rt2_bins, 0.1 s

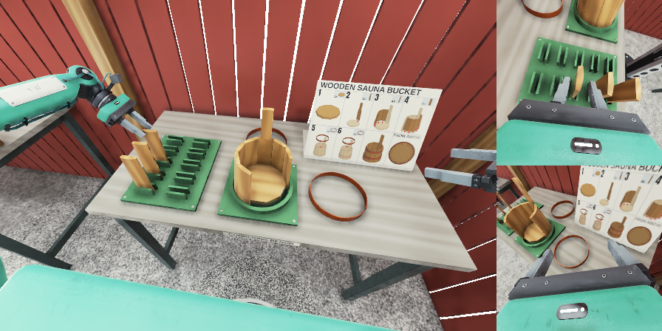R 495 -387 1065, 64 55 -54, 64 -77 -1, 110. L 612 446 974, -5 -69 -72, -100 1 6, 38. Base. Camera 130 12 1388, 66 10 -74, 15 -99 0

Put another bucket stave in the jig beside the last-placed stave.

0 128 128 128 128 128 128 0 128 123 123 128 128 128 168 128 128 128
